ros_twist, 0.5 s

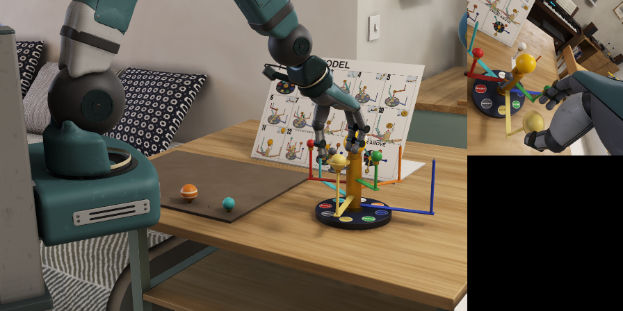R 533 35 1005, 0 0 -100, 100 4 0, 51, tips 15 13 124, 24 79 125, 6 79 125. Base. Camera -169 -1032 1372, 40 87 -29, 91 -42 -3

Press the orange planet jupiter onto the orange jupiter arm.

twist: {linear: {x: -0.050, y: 0.098, z: -0.015}, angular: {x: 0.00, y: 0.00, z: 0.22}}
gripper: {position: 0.054}
thumb: {thumb_x: 0.000, thumb_y: 0.000, thumb_z: 0.000}
index: {index_x: 0.000, index_y: 0.000, index_z: 0.000}
middle: {middle_x: 0.000, middle_y: 0.000, middle_z: 0.000}
cmd_vel: {linear: {x: 0.000, y: 0.000}, angular: {z: 0.000}}
